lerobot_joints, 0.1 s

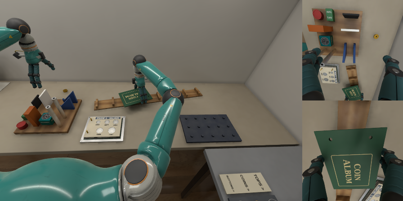R joints 114 56 -68 65 -89 98 13, 645 -232 64, 0 -1 -100, -93 -37 1, 126, tips 0 -78 144, 12 72 146, -12 72 146. L joints 141 64 -92 63 -68 103 30, 608 261 219, 0 0 -100, 100 0 0, 126, tips 0 83 140, 12 -82 142, -12 -82 142. Torso joints 351. Base. Camera -32 -229 651, 72 -9 -68, -6 -100 6
{"right_j1.pos": 114.0, "right_j2.pos": 56.2, "right_j3.pos": -68.2, "right_j4.pos": 64.8, "right_j5.pos": -88.8, "right_j6.pos": 97.9, "right_j7.pos": 12.9, "right_grip.pos": 100, "right_thumb_x.pos": 0.0, "right_thumb_y.pos": -77.8, "right_thumb_z.pos": 143.9, "right_index_x.pos": 11.5, "right_index_y.pos": 72.2, "right_index_z.pos": 146.0, "right_middle_x.pos": -11.5, "right_middle_y.pos": 72.2, "right_middle_z.pos": 145.9, "left_j1.pos": 141.1, "left_j2.pos": 63.8, "left_j3.pos": -92.2, "left_j4.pos": 63.2, "left_j5.pos": -68.2, "left_j6.pos": 103.0, "left_j7.pos": 29.8, "left_grip.pos": 100, "left_thumb_x.pos": 0.0, "left_thumb_y.pos": 83.0, "left_thumb_z.pos": 140.3, "left_index_x.pos": 11.5, "left_index_y.pos": -82.3, "left_index_z.pos": 141.5, "left_middle_x.pos": -11.5, "left_middle_y.pos": -81.7, "left_middle_z.pos": 141.8, "t1.pos": 351.5, "forward.pos": 0.0, "left.pos": 0.0, "turn_left.pos": 0.0}

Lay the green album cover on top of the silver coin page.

{"right_j1.pos": 114.0, "right_j2.pos": 57.8, "right_j3.pos": -67.1, "right_j4.pos": 73.3, "right_j5.pos": -87.5, "right_j6.pos": 98.9, "right_j7.pos": 3.3, "right_grip.pos": 94, "right_thumb_x.pos": 0.0, "right_thumb_y.pos": -44.4, "right_thumb_z.pos": 152.0, "right_index_x.pos": 11.5, "right_index_y.pos": 47.8, "right_index_z.pos": 151.0, "right_middle_x.pos": -11.5, "right_middle_y.pos": 47.8, "right_middle_z.pos": 150.8, "left_j1.pos": 141.1, "left_j2.pos": 63.8, "left_j3.pos": -92.2, "left_j4.pos": 63.3, "left_j5.pos": -68.2, "left_j6.pos": 103.0, "left_j7.pos": 29.8, "left_grip.pos": 100, "left_thumb_x.pos": 0.0, "left_thumb_y.pos": 83.0, "left_thumb_z.pos": 140.4, "left_index_x.pos": 11.5, "left_index_y.pos": -82.4, "left_index_z.pos": 141.6, "left_middle_x.pos": -11.5, "left_middle_y.pos": -81.3, "left_middle_z.pos": 142.1, "t1.pos": 351.5, "forward.pos": 0.1, "left.pos": -0.1, "turn_left.pos": 0.0}
